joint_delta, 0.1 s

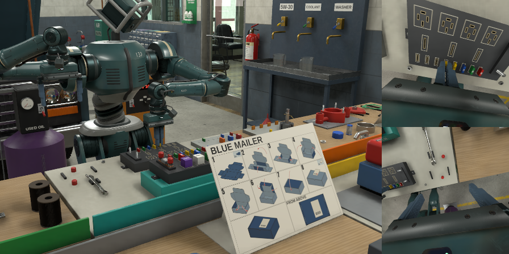R joints 109 77 -80 120 -71 112 -132, 336 -338 1125, 1 0 -100, -2 -100 0, 110. L joints 74 22 -87 116 75 -94 92, 337 26 905, 1 0 -100, -2 -100 0, 4. Torso joints 405. Base. Camera 1672 -718 1431, -79 53 -29, 56 83 0

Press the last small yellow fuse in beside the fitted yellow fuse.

R499498499497499500499500 L487500488491483512493496 B500500500
